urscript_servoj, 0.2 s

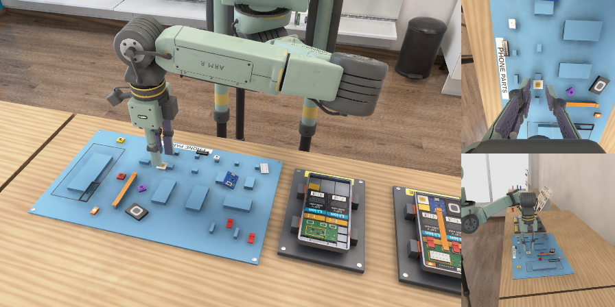R joints -42 103 71 126 68 97 1, 557 -142 906, -1 1 -100, 100 3 -1, 28. Torso joints 586. Camera 1108 159 1433, -73 -20 -66, -26 97 0
servoj([-0.7374, 1.7928, 1.2462, 2.1968, 1.1940, 1.7009, 0.0171])
rq_move(196)
set_torso([0.586])

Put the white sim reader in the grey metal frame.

servoj([-0.7444, 1.7843, 1.2514, 2.2066, 1.2067, 1.6905, 0.0169])
